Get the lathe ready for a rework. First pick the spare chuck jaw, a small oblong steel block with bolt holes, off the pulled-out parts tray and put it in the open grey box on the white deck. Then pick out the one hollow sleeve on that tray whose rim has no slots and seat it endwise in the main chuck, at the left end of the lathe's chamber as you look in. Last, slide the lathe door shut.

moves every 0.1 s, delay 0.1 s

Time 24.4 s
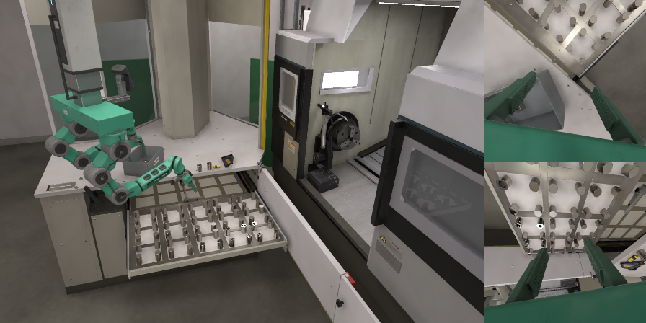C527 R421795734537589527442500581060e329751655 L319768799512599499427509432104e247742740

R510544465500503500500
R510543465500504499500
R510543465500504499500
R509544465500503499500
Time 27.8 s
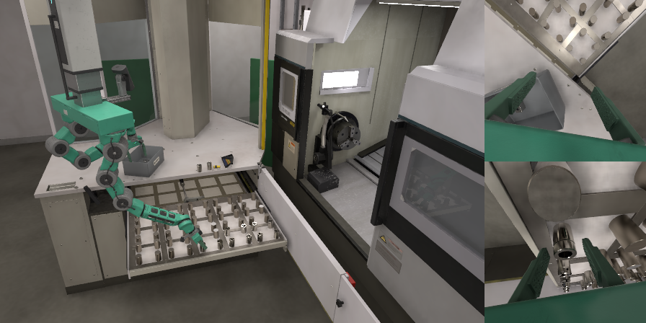C527 R438871690542588521455500589060e334763660 L319768799512599499427509432104e247742740

hold
hold
R500500500500500500460
R500500500500500500460
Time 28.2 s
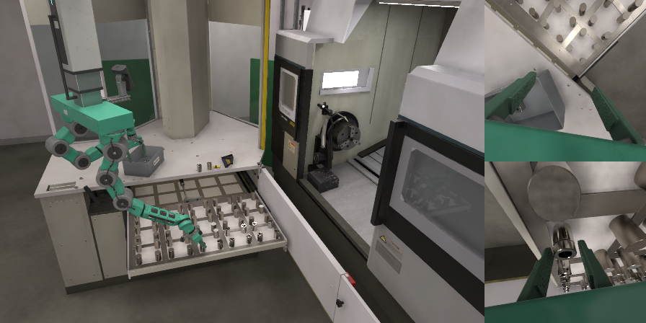C527 R438871690542588521455500589040e334763660 L319768799512599499427509432104e247742740

R500500500500500500464
hold
hold
hold
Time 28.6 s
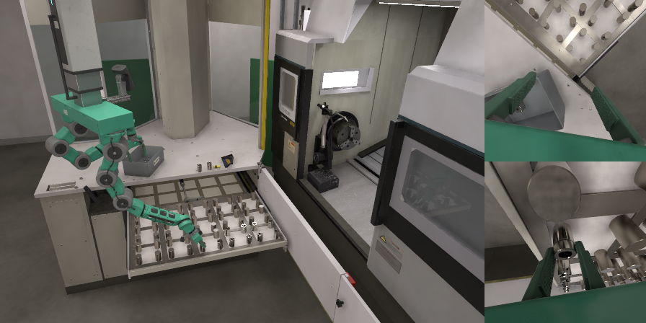C527 R438871690542588521455500589035e334763660 L319768799512599499427509432104e247742740

hold
R500489500
R500477500
R502461500
R503452500
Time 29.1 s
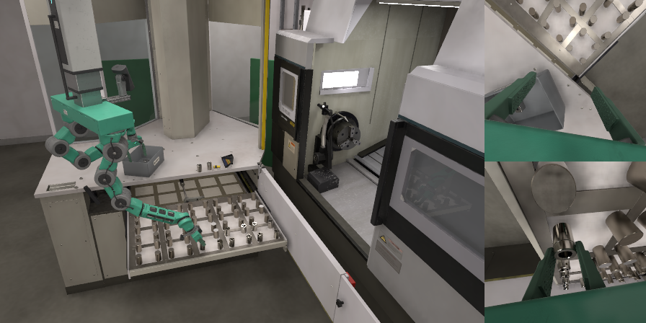C527 R438865690542588521455500589035e331763660 L319768799512599499427509432104e247742740

R506446500
R509445500501501499500
R515445500501502499500
R519446500501503499500
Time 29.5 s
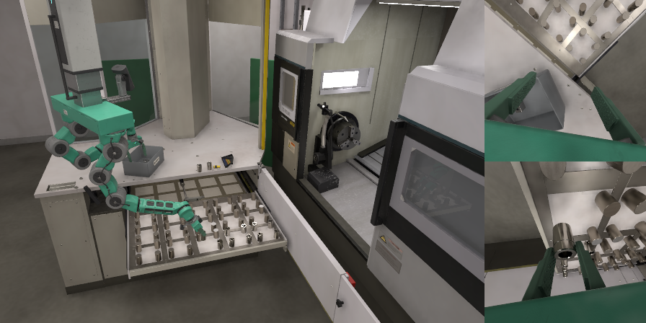C527 R440845690543588521455500589035e325759659 L319768799512599499427509432104e247742740

R524447500501503499500
R526448500501503498500
R527449500500503498500
R526449500500503498500
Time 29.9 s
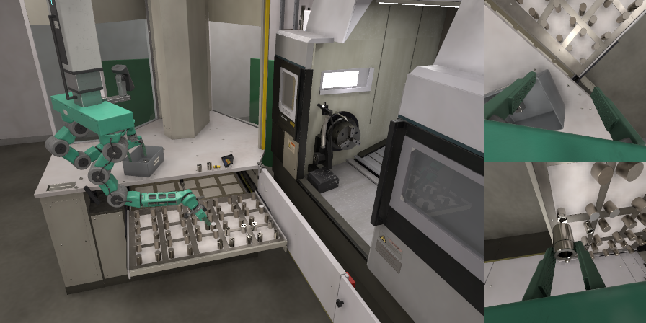C527 R449825689545587521459500591035e327757659 L319768799512599499427509432104e247742740

R526448500501504498500
R526449500501504498500
R526449500501504498500
R526449500500503499500
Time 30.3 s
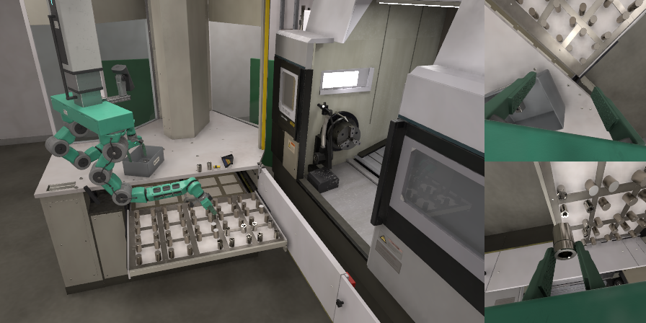C527 R459805689548586519464500593035e334755660 L319768799512599499427509432104e247742740

R526449500500503499500
R526449499501503499500
R523453499501504498500
R520459499
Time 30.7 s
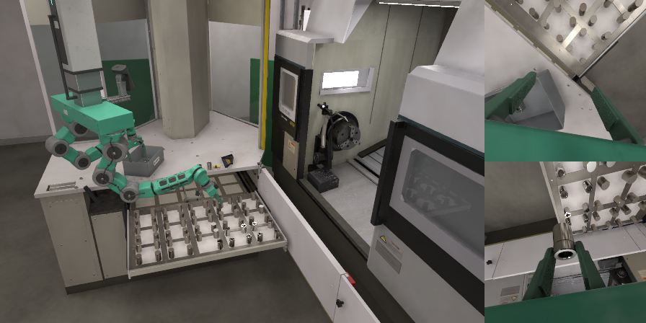C527 R469785689550585517468500595035e344752662 L319768799513599499427509432104e247742740

R515469500500502499500
R512477500500502499500
R506488500
R502495500
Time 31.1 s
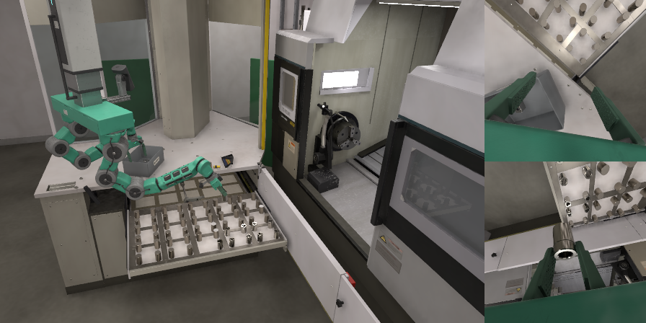C527 R474774689552584516471500596035e352749663 L319768799513599499427509432104e247742740

R500499500
hold
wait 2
B502497501
B506493503
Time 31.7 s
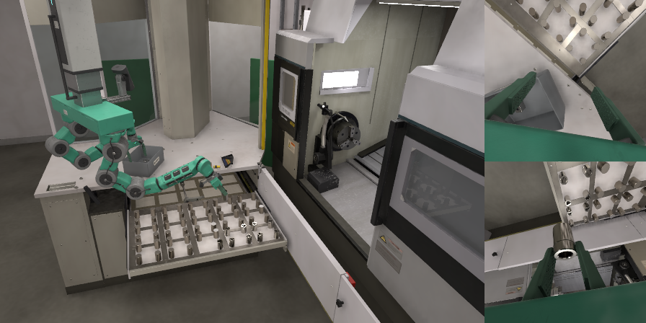C527 R474774689552584516471500596035e352748664 L319768799512599499427509432104e247742740

B509489505
B511485506
B513481507
B516478508
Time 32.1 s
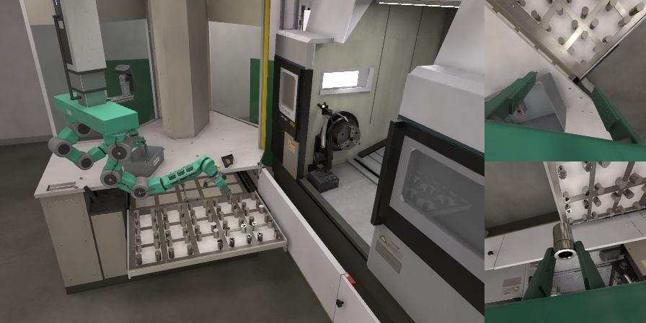C527 R481774691552584516470500595035e359748664 L324768799512599499428509431104e252742739

B519474509
B522471510
B524468512
B526464513
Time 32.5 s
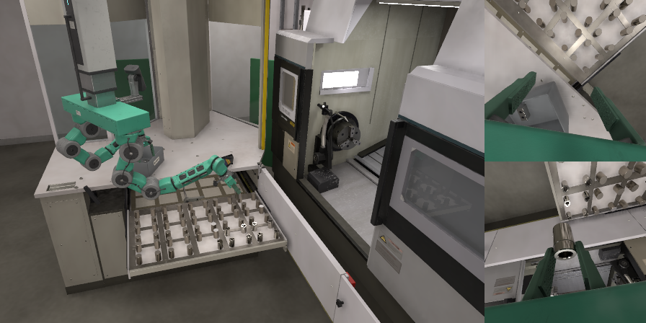C527 R496774694551584518467500594035e373748663 L335768797513599500430509429104e265742736

B528461514
B531458516
B533457517
B535454517
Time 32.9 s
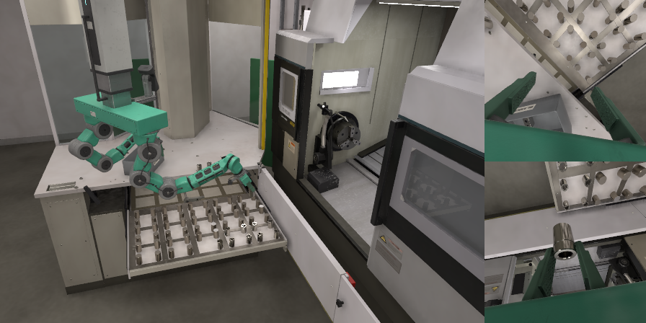C527 R517774700550584520463500593035e395748664 L352768796513599500433509426104e284742731

B536451518
B538449519
B540447520
B541445520
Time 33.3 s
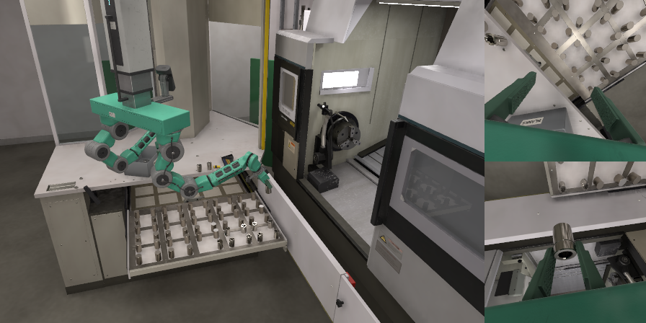C527 R544774709549584523458500591035e423748666 L373769796512599501437509423104e308742727

B542445520
B543443521
B544442522
B544440522
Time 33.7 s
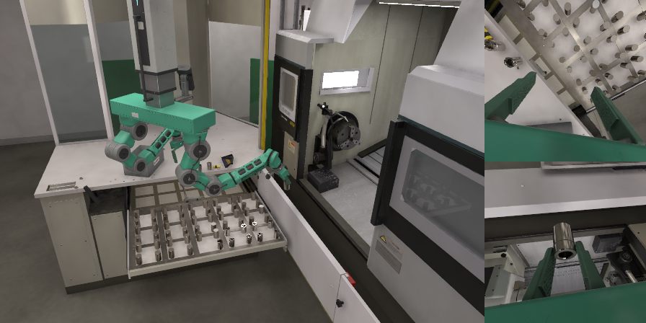C527 R573774721547584526452500588035e455748671 L398768797512599502442509419104e337742724

B544441522
B546440523
B546440523
B546439523
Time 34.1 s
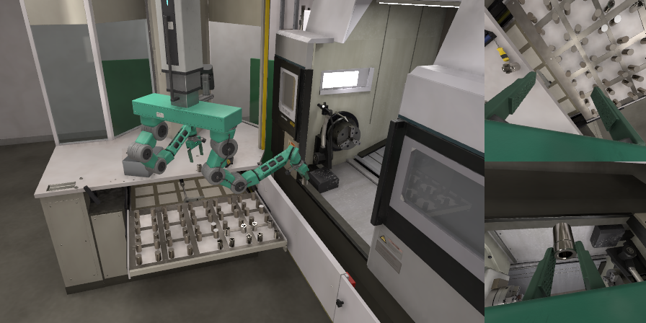C527 R604774736546584529446500584035e489748677 L424768800512599503448509415104e367742723

B545440522
B545440522
B543442521
B542444521
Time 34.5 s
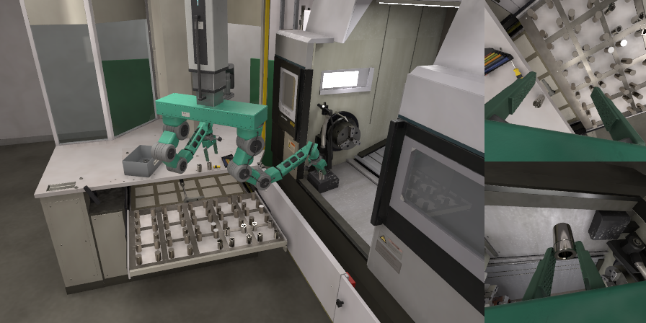C527 R634774753544584532441500580035e523748687 L450768804512599503454509412104e399742724

B542445521
B541445521
B539447519
B538449518
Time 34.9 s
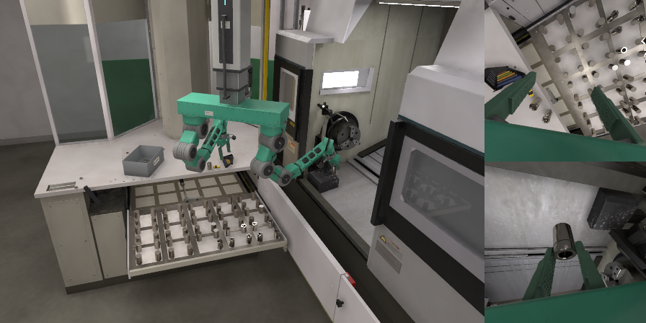C527 R660774770542584535436500577035e554748697 L473768810512599504460509409104e427742727

B537452518
B534454518
B532457516
B531459515
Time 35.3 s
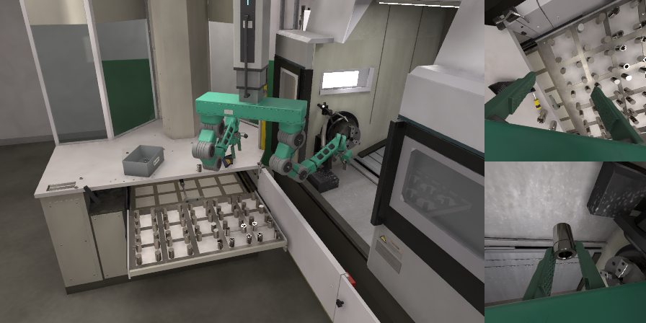C527 R681774786540584537432500573035e580748708 L492768816512599505465509407104e452742730

B528462514
B526465513
B523468512
B520472510
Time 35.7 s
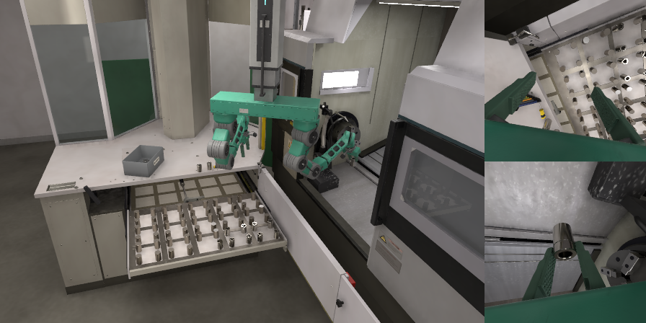C527 R697774800538584539429500570035e600748718 L508768821512599505468509406104e472742735

B518475509
B516479508
B514482507
B511485505
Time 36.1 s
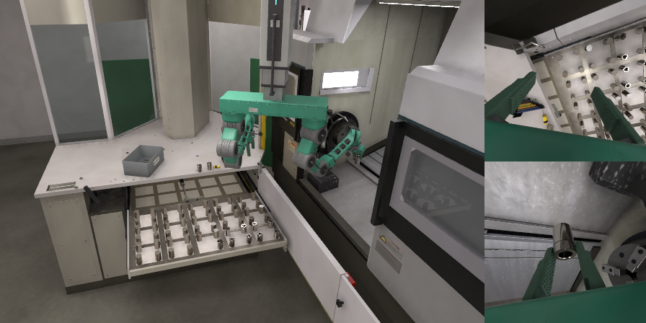C527 R707774809537584540427500568035e613748725 L517768825511599506471509405104e484742738

B507490504
B504494503
hold
hold
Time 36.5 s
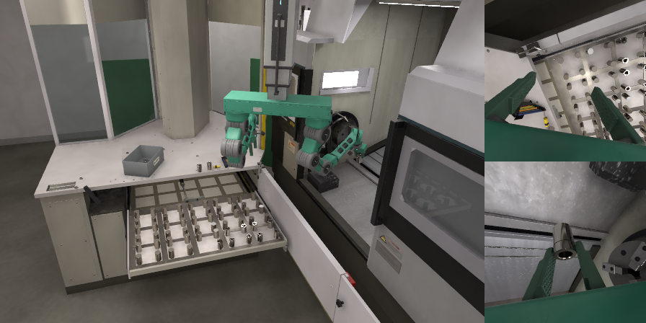C527 R711774812536584540426500567035e619748728 L520768826511599506472509404104e490742739

hold
hold
hold
R500499504503501502500
R500498508507502505500
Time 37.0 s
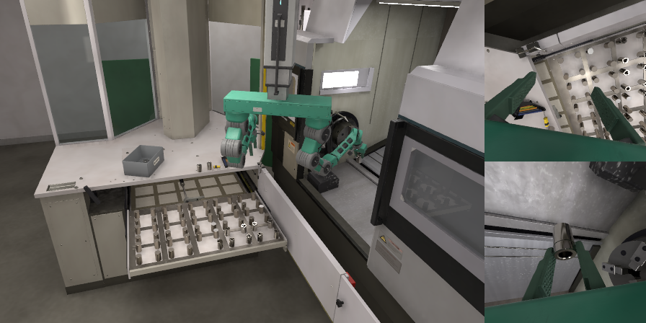C527 R711774812537584540426500567035e619748728 L520768826511599506472509404104e490742739

R501497512511503507500
R502496515513504509500
R502496517515504510500
R502495518516504511500
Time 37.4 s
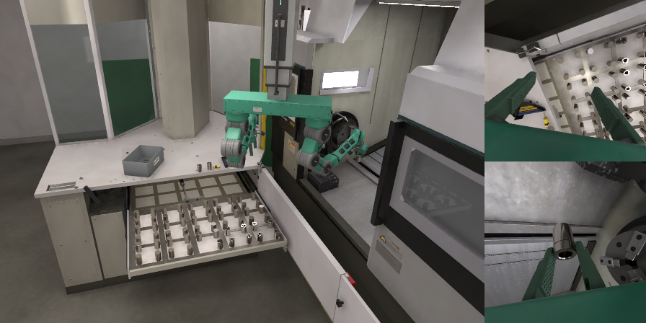C527 R711773816531581549429485569035e620748728 L520768826511599506472509404104e490742739

R502496518516504511500
R502496518516505511500
R502495518516505510500
R502495518515505510500
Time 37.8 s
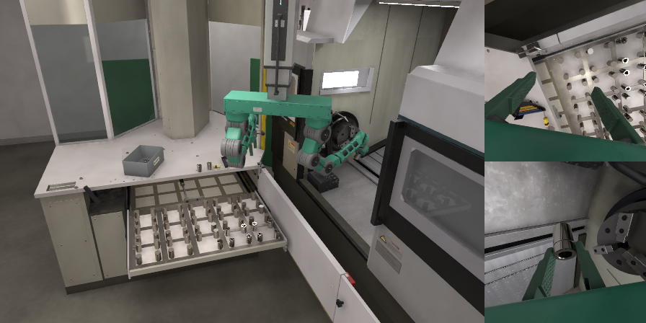C527 R712772823523573564437460567035e623748729 L520768826511599506472509404104e490742739

R502495517515504511500
R503493517516504511500
R503494517516505511500
R502494518516505511500
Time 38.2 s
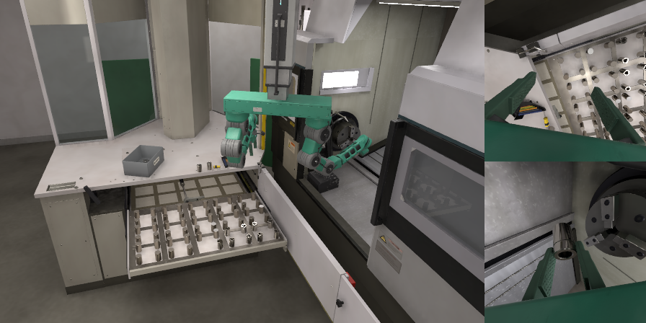C527 R713770830518561577449439560035e625749729 L520768826511599506472509404104e490742739

R503494517516505511500
R503494516516504510500
R504493516516504510500
R504494516516505511500
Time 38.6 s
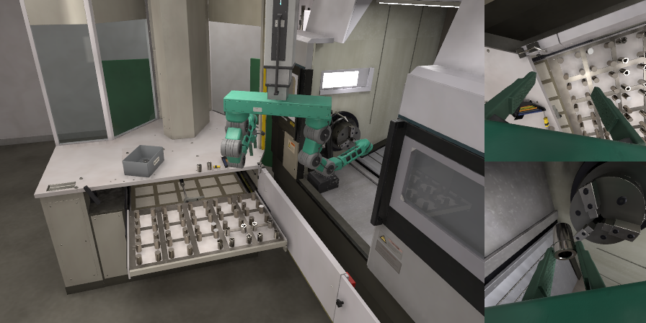C527 R714768837515545588463420547035e626750730 L520768826511599506472509404104e490742739

R504493516516505511500
R503494516516505511500
R504493515516504511500
R504493515516504511500
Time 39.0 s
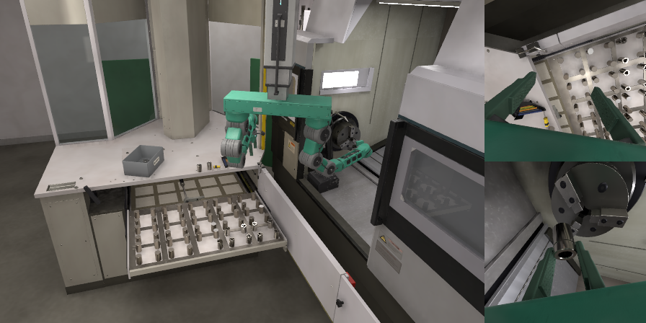C527 R715766844516527595478407531035e627751731 L520768826511599506472509404104e490742739

R504493515516504510500
R504494515515505510500
R504495516514505510500
R502495518511503508500
